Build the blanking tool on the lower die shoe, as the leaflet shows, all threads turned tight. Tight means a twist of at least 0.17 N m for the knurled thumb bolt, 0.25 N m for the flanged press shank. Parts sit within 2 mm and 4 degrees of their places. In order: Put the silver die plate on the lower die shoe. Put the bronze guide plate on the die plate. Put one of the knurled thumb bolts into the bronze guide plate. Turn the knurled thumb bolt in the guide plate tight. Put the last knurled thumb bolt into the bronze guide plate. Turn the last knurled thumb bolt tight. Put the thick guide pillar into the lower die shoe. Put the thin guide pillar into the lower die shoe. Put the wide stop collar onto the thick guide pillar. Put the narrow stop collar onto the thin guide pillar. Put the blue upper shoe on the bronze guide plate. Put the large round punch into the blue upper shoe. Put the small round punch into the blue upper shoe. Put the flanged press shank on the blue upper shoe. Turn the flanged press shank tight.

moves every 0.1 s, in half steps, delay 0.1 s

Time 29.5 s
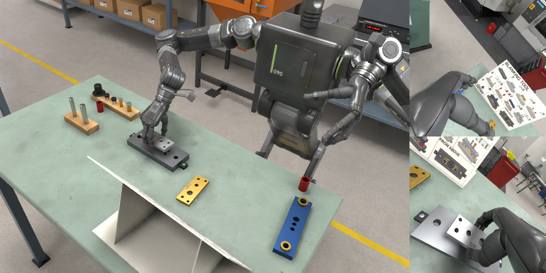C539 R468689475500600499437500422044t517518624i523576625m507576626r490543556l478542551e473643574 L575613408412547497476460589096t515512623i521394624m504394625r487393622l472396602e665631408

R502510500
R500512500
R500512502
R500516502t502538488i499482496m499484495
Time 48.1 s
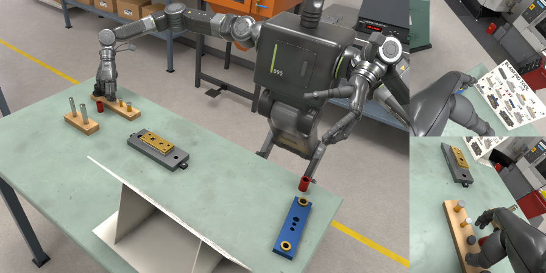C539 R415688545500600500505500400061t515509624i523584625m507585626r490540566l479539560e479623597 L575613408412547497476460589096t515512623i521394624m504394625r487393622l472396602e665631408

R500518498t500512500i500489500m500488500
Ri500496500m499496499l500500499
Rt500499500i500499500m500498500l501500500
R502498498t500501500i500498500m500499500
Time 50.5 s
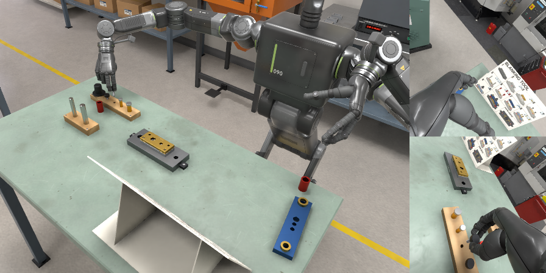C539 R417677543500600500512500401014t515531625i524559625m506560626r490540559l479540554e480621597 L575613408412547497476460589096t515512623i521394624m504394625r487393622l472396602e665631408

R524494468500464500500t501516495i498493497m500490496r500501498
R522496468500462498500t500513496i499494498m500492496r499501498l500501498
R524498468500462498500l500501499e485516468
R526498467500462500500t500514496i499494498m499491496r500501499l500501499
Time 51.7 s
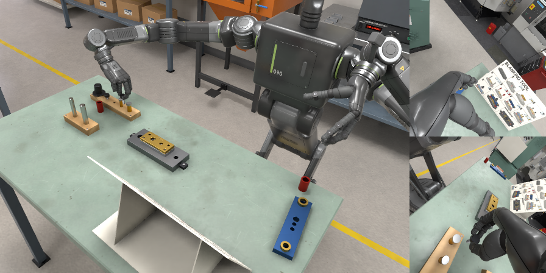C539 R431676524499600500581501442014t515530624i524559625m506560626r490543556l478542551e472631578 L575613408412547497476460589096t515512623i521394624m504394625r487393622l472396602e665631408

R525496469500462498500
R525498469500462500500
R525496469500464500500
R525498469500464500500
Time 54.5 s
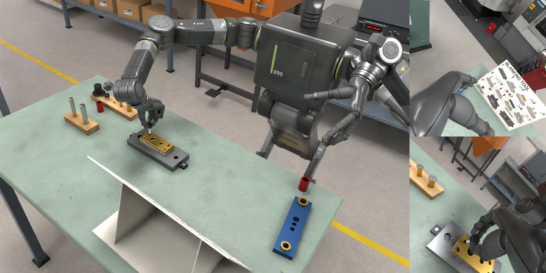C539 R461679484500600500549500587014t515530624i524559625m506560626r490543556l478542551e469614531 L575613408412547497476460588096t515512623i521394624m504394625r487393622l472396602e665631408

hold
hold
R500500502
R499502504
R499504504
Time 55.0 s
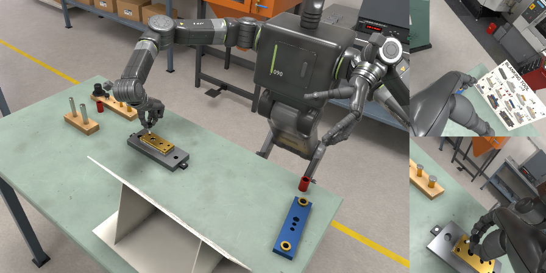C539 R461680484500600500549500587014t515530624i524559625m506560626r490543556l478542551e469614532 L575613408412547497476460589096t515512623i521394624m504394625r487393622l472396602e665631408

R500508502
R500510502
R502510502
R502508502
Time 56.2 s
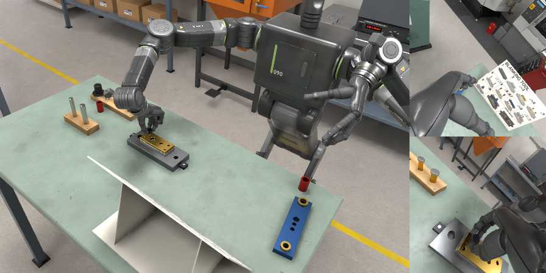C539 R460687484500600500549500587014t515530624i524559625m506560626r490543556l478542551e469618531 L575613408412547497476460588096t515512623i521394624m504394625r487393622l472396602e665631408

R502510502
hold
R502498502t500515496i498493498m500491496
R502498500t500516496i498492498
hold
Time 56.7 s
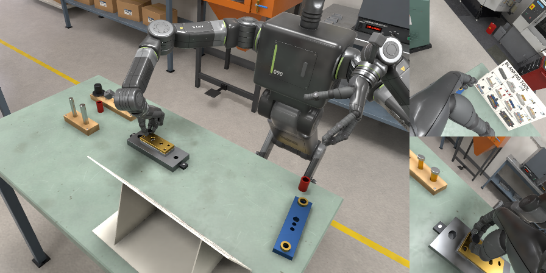C539 R460688485499600500549500587014t515530624i524559625m507560626r490543556l478542551e469619531 L575613408412547497476460589096t515512623i521394624m504394625r487393622l472396602e665631408

hold
Ri498492497
hold
R500498500500502500500t501519493i498491496m499489495
R500498500498514500500t501521493i498490496m499488495
R500498500498532500500
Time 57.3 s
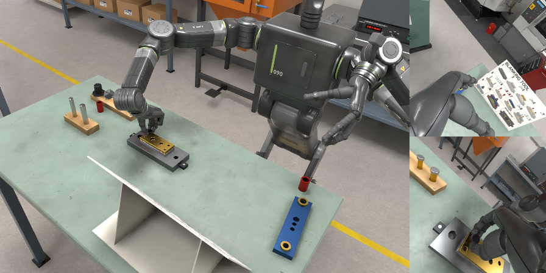C539 R460688485500600500550500587014t515531625i523559625m507560626r490543556l478542551e469619531 L575613408412547497476460589096t515512623i521394624m504394625r487393622l472396602e665631408

R500498500498566500500t501519494m499489495
R500500500500596500500t502520493m499487494e492510535
R500498500500610500500t501518494m499488495
R500498500500612500500t502520493m498487494
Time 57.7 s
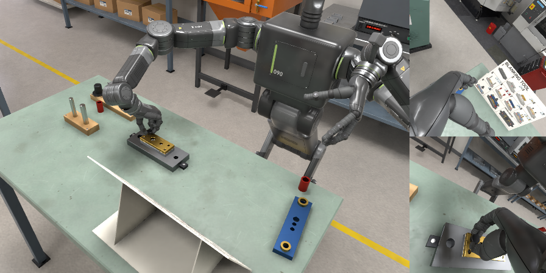C539 R460688485500600500588500548014t515531624i523559625m507560626r490543556l478542551e468621535 L575613408412547497476460589096t515512623i521394624m504394625r487393622l472396602e665631408

R500500500498612500500e490502588
R500498500498612500500m499487494
R500498500498612500500
R498500500498614500500e507492604
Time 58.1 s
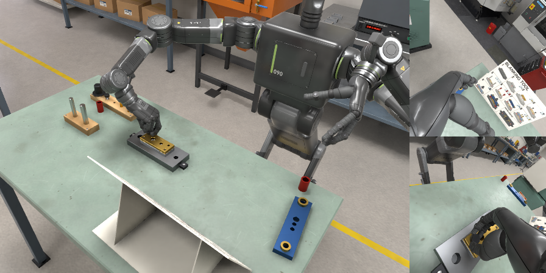C539 R460688485500600500595500470014t515531624i523559625m506560626r490543556l478542551e466621552 L575613408412547497476460589096t515512623i521394624m504394625r487393622l472396602e665631408

R498500500498614500500
R498498500498608502500
R498498502500596502500
R498500502500584500500
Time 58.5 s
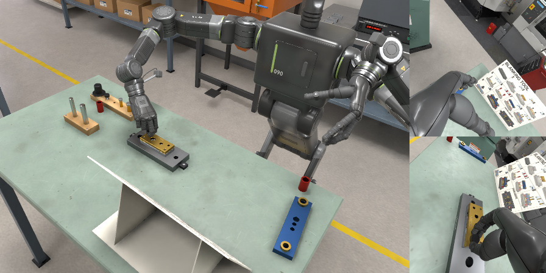C539 R460688484500600500545500411014t515531624i523559625m507560626r490543556l478542551e469620573 L575613408412547497476460589096t515512623i521394624m504394625r487393622l472396602e665631408

R498500502498576500500
R500500502498570502500
R500500502500566502500
R500500502500566500500
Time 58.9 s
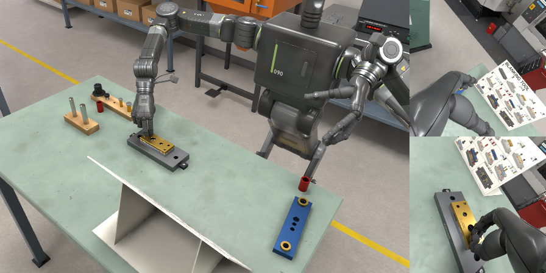C539 R460688484500600500493500400014t515531624i523559625m507560626r490543556l478542551e472619582 L575613408412547497476460589096t515512623i521394624m504394625r487393622l472396602e665631408

R500500502500568500500
R500500502500572500500
R500498502500576500500e490498473
R500498502500584500500
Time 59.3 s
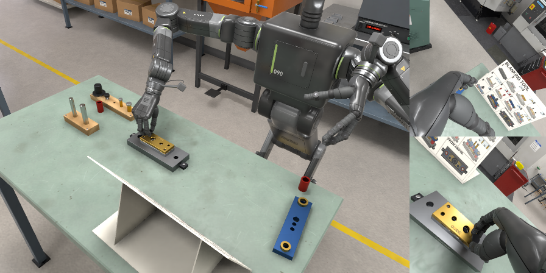C539 R460688484500600500445500416014t515531624i523559625m507560626r490543556l478542551e472619582 L575613408412547497476460589096t515512623i521394624m504394625r487393622l472396602e665631408

R500500502500596500500
R500500502500606500500
R500498502500610498500e481496395
R500498502502610498500
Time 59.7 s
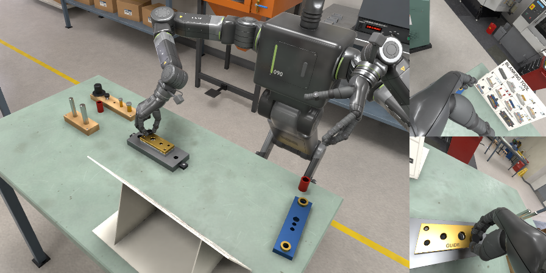C539 R460688484500600499404500473014t516531624i523559625m507560626r490543556l478542551e468620570 L575613408412547497476460589096t515512623i521394624m504394625r487393622l472396602e665631408

R500498502502610500500
R502498502502584500500
R502498502502538500500
R502498502500510500500t500518494i499491497m499489495
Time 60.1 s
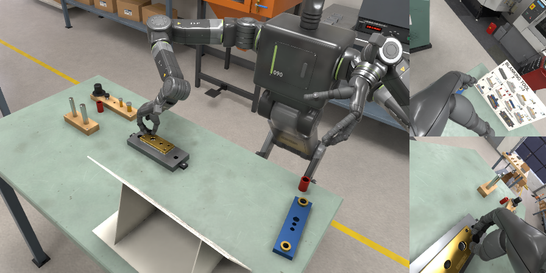C539 R460688484500600499406500535014t515531624i523559625m507560626r490543556l478542551e466621550 L575613408412547497476460588096t515512623i521394624m504394625r487393622l472396602e664632408

Rt500515496i499493498m499491496
Rt500514496
R502496502500494500500t500507498i499497499m500496498
R502494502500488500500t500501500i499500500m501500500
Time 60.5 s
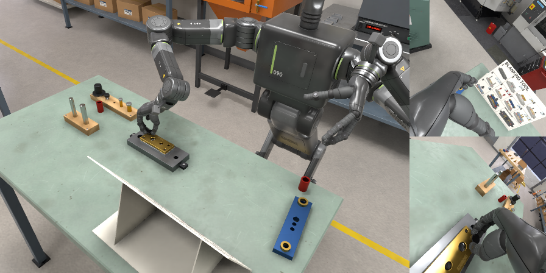C539 R460688484500600499408500539014t515530625i524559626m507560626r490543556l478542551e466621549 L575613408412547497476460589096t515512623i521394624m504394625r487393622l472396602e664632408

R502492502500472500500t500499500i500501500m500501500
R502494500500452500500t500499500i500501500m500501500e500484537
R502496500500428500500t500498499i500502499m500502499
R502498502500410500500t500497499i500503499m500503499
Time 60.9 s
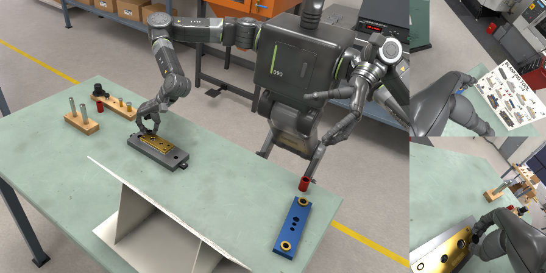C539 R460687484500600500401500513019t515528625i524561626m507562626r490543556l478542551e466619554 L575613408412547497476460589096t515512623i521394624m504394625r487393622l472396602e664632408

R502498502500398500500i500505500m500506499r500499502l500499501
R502498502498392500500t500499500m499504499r500498506l501498505
R500498502498396500500t500501500m499502500r500498504l500498504
R500498502498406500500r500497504l501498504e520492566
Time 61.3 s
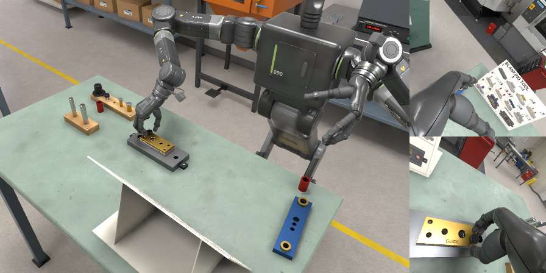C539 R460687484500600501413501451026t515526624i524565625m507567625r490542558l478541552e469619572 L575613408412547497476460589096t515512623i521394624m504394625r487393622l472396602e665631408

R500498500498414500500m500499500r500499505l501498503
R500496498498424500500m500499500
R500500500498432500500l500500502
R498498500498436500500r500500502
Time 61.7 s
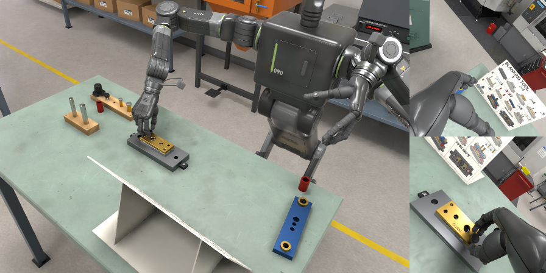C539 R461687485500600501465501406025t515527624i524566626m506567625r490540565l479538558e472618582 L575613408412547497476460589096t515512623i521394624m504394625r487393622l472396602e665631408

R498498500498436500500r500500501l500501501
R500498498498436500500l500501501e491496484
R500498500500434500500
R500498500500428500500
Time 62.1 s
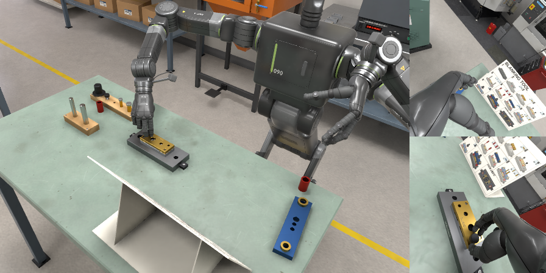C539 R460688485500600500505500400025t515527624i524566626m506566625r490540566l479539559e472618581 L575613408412547497476460589096t515512623i521394624m504394625r487393622l472396602e665631408

R502498498500418500500e484502451
R502498498498408500500
R502496498498398500500
R502498498500394500500e485506404
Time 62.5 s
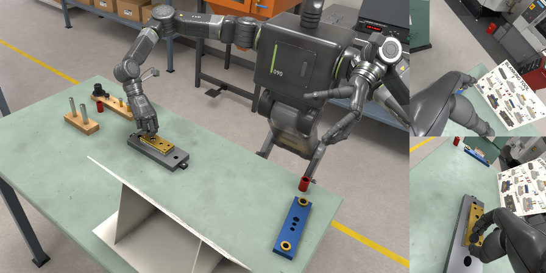C539 R460687485500600500566500425025t515527624i524566626m506566625r490540566l478539559e469618571 L575613408412547497476460589096t515512623i521394624m504394625r487393622l472396602e665631408

R502500498502394500500
R502498500502392502500
R502500500502392502500e504500402
R502498500502392500500
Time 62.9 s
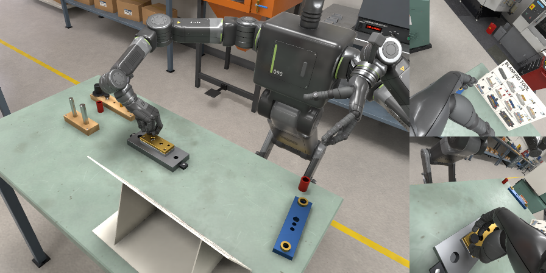C539 R460687484500600499600500493025t515527624i524566626m506566625r490540566l478539559e466620552 L575613408412547497476460589096t515512623i521394624m504394625r487393622l472396602e665631408

R500498502502392500500e511494414
R500500502502392502500
R500498502501392504500
R502500502502406502500e509486467
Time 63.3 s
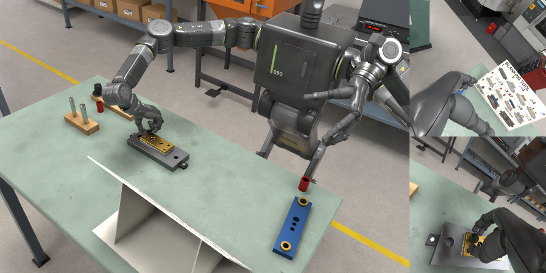C539 R460687484501600499575500566025t515527624i524566626m506566625r490540566l478539559e468619535 L575613408412547497476460588096t515512623i521394624m504394625r487393622l472396602e665631408

R502500502502444502500
R500498502
hold
R500500502500500500500
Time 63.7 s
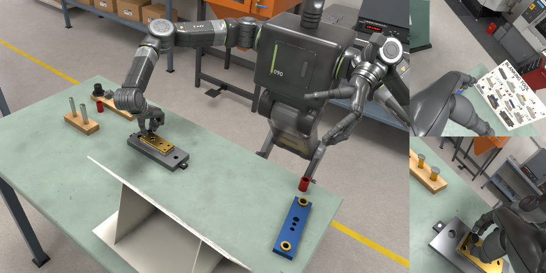C539 R460688484500600500549500587025t515527624i524566626m506566625r490540566l478539559e469617530 L575613408412547497476460589096t515512623i521394624m504394625r487393622l472396602e665631408

hold
hold
R502496502t500502500i500495500m500496500
Rt500504500i500494500m500495500
R501496504500504500500i500494500m500495500
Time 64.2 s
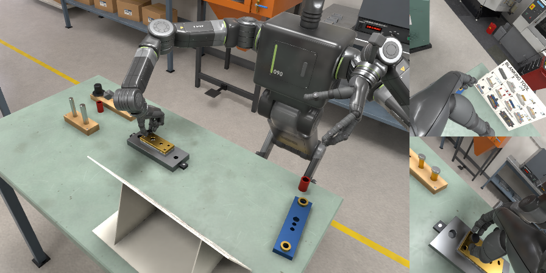C539 R460688484500600500549500587023t516527624i524565626m506566625r490540566l478539559e469618530 L575613408412547497476460588096t515512623i521394624m504394625r487393622l472396602e665631408

R502498502500508500500t499503501i500496500m500495500
R500498502500514500500t499500500i500498499m500499499
R500498502500526500500t501508498i499495498m500497498r500500499l501500499
R500500502500558500500t502515495i498492497m500493497r500500497l501500497
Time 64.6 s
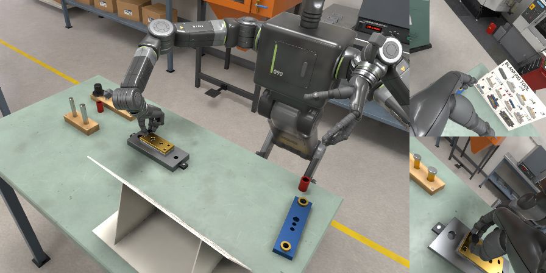C539 R460687484500600500554500584017t515529625i524561626m506562626r490540566l478539559e469618531 L575613408412547497476460589096t515512623i521394624m504394625r487393622l472396602e665631408

R502498502500592500500t503519493i498490497m499491496e492506537
R502498502500608500500t503518494r500500497
R502498502498610500500t503519494i498489497m499491497r500500497l500500498
R502498502498612500500t503518494i498489496m500491497l501500498e490502590
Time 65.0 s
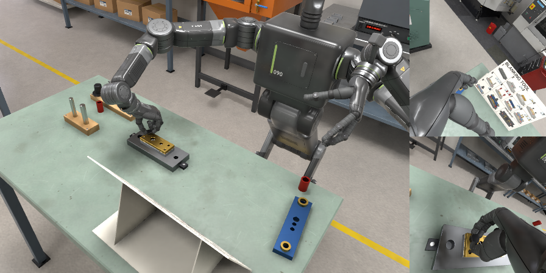C539 R460688484500600500587500550014t515531624i524560625m506561625r490540563l479539557e468620537 L575613408412547497476460588096t515512623i521394624m504394625r487393622l472396602e665631408

R502498502500612500500r500500497l501501498
R500498502500612500500r500500497l500501498
R500498502498612502500e508490610
R500498502498612502500r500501498l500500498
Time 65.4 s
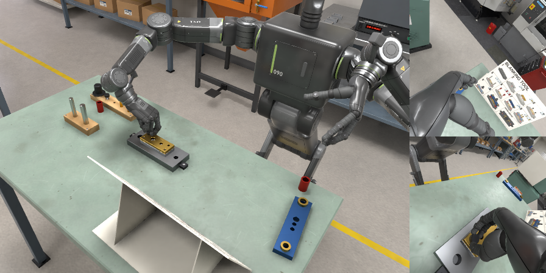C539 R460688484500600501592500462014t515531624i524560625m506560625r490540560l479540554e466620557 L575613408412547497476460589096t515512623i521394624m504394625r487393622l472396602e665631408

R500498502498608500500
R500498502500596500500
R500498502500580502500r499501499l500501499
R502500502500572502500
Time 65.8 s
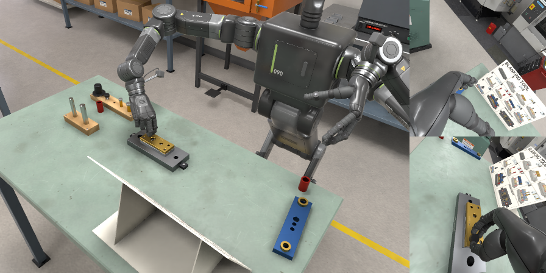C539 R460688484501600500546500411014t515532624i524560625m506560625r490541558l479540552e470618576 L575613408412547497476460589096t515512623i521394624m504394625r487393622l472396602e665631408

R502498502500568502500
R502498502500564502500t503518494r500501499l500501499
R502500502500564502500
R502500502500564500500
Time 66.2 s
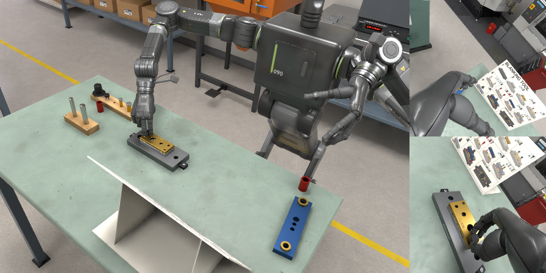C539 R460688484501600500489500401014t515532624i524560625m506560625r490541557l478541551e472617582 L575613408412547497476460589096t515512623i521394624m504394625r487393622l472396602e665631408

R502498502502568500500
R502498500502570502500e489496477
R500498500502576502500
R500498502502590502500
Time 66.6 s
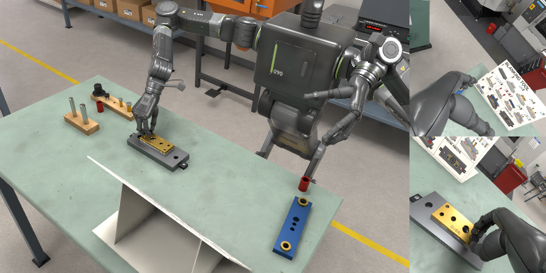C539 R460688485501600500449500414014t515532624i524560626m506560625r490542556l478542551e472618581 L575613408412547497476460589096t515512623i521394624m504394625r487393622l472396602e665631408

R500498500502602500500
R500498500500610500500e479496401
R500498500500610500500
R500498500502612500500e491496387
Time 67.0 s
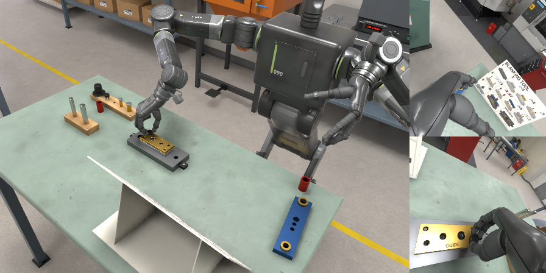C539 R460688485501600499403501474014t516531624i524560625m506560625r490542556l478542551e468617566 L575613408412547497476460589096t515512623i521394624m504394625r487393622l472396602e665631408

R500498500502598500500
R500498500502558500500
R500498502
R500498502500502500500
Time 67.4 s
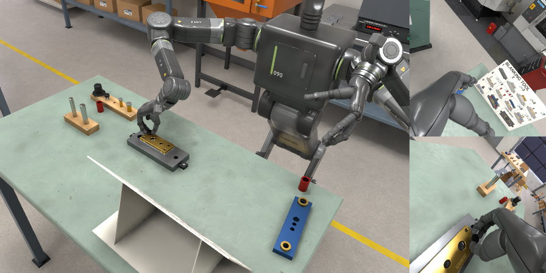C539 R460688484500600500408500538014t515531624i524560625m506560625r490542556l478542551e466618549 L575613408412547497476460588096t515512623i521394624m504394625r487393622l472396602e664632407

hold
hold
R500496502500494500500t502513496i498493498m500495498r500501500
R500494502500484500500t500503499i500498499m500499499r500501500
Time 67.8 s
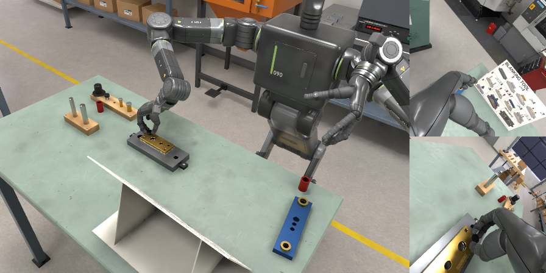C539 R460688484500600500408500539014t515531624i524560625m506560625r490542556l478542551e466618548 L575613408412547497476460589096t515512623i521394624m504394625r487393622l472396602e664632408

R500496502500464500500t500499500i500501500m500501500r500499500
R500496502500442500500t500499500i500501500m500502500r500499500
R502496502498418500500t500499500i500502500m500502500e504490573
R502498502498402500500t499498500i500503500m500503500
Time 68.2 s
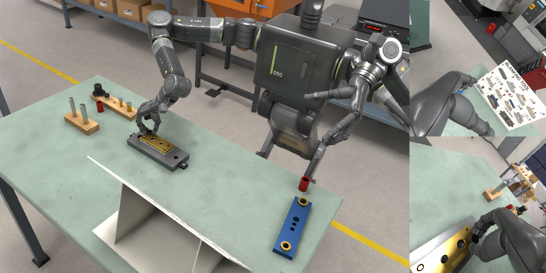C539 R460688484500600500402500521017t516529624i524561625m506561625r490542556l478542551e466617554 L575613408412547497476460589096t515512623i521394624m504394625r487393622l472396602e664632408

R502498502500396500500t499498500i500503500m500503500
R502498502500394500500
R502498500498402500500t499500500i500503500m500502500r500498502l500499501e521502581
R502498500498408500500t500501500i500502500m500502500r500499506l501498505
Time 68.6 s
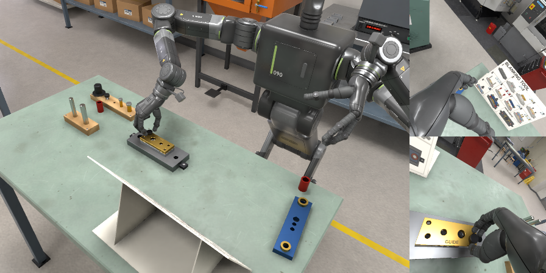C539 R460687485500600501412500453022t515527624i524564625m506564625r490542556l478542551e469617574 L575613408412547497476460589096t515512623i521394624m504394625r487393622l472396602e664632408

R500498500498418500500r500499505l500498504
R500500500498426500500l501499506
R500498500498432500500r500500502l500499504
R500498500498436500500r500500502l501499504
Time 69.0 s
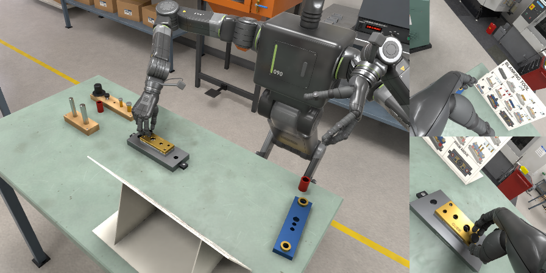C539 R460688485500600500464500407024t515528624i524566626m506566625r490540561l478540555e472617583 L575613408412547497476460589096t515512623i521394624m504394625r487393622l472396602e665631408

R498498500500436500500r500500502l500500502
R500498498500436500500r500500502
R500498498500432500500r500500502
R502498500500424500500r500500502
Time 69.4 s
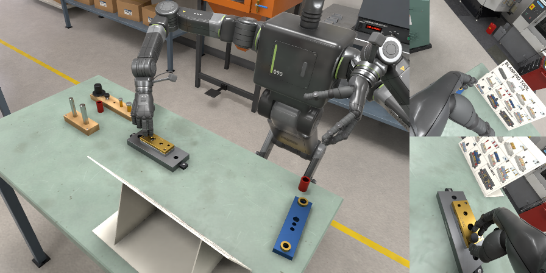C539 R460687485500600500510500400024t515528624i524566626m506566625r490540564l479539559e472618581 L575613408412547497476460589096t515512623i521394624m504394625r487393622l472396602e665631408

R502498498500412500500
R502498498498404500500e480506424
R502498498500398500500
R502498498500394500500
